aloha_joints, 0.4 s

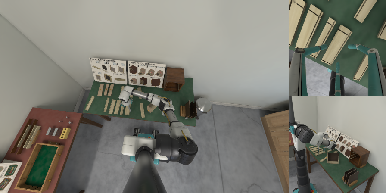R joints 56 -6 -82 73 -126 89 -16, 379 229 44, 0 1 -100, 4 -100 -1, 82, tips 0 -48 199, 41 24 200, -41 24 199. Torso joints 479. Base. Camera 36 5 1180, 39 5 -92, 12 -99 0
[0.969, -0.111, -1.439, 1.270, -2.200, 1.561, -0.271, 0.47, 0.000, -0.048, 0.199, 0.041, 0.024, 0.200, -0.041, 0.024, 0.199, 0.479, 0.000, 0.000, 0.000]

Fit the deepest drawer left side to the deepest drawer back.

[0.962, -0.115, -1.447, 1.243, -2.206, 1.547, -0.284, 0.47, 0.000, -0.048, 0.199, 0.041, 0.024, 0.200, -0.041, 0.024, 0.199, 0.479, 0.000, 0.000, 0.000]
